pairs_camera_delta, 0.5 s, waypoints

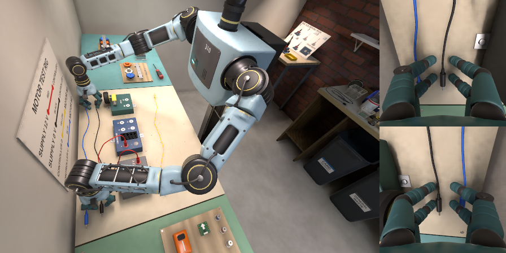R -515 -117 908, -8 66 75, -93 21 -29, 23, tips 19 -19 131, 19 20 131, -19 20 131, -19 -19 131. L -324 269 617, -19 63 75, 92 -15 36, 21, tips 18 19 131, 19 -18 131, -19 -18 131, -19 18 131. Base. Camera 703, 18 -65 -74

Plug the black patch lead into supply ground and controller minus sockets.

R: position x=-2 y=+3 z=+2 rotation rx=-2.0 ry=-3.8 rz=+2.8 grip=-4 thumb thumb_x=+0 thumb_y=+2 thumb_z=+0 index index_x=+0 index_y=-3 index_z=+0 middle middle_x=+0 middle_y=-2 middle_z=+0 ring ring_x=+0 ring_y=+1 ring_z=+0 | L: position x=+0 y=+1 z=+1 rotation rx=+0.2 ry=+0.1 rz=+0.0 grip=+1 thumb thumb_x=+0 thumb_y=+0 thumb_z=+0 index index_x=+0 index_y=+0 index_z=+0 middle middle_x=+0 middle_y=-5 middle_z=+1 ring ring_x=+0 ring_y=+3 ring_z=+1 | base forward=+0 left=+0 turn_left=+0.0
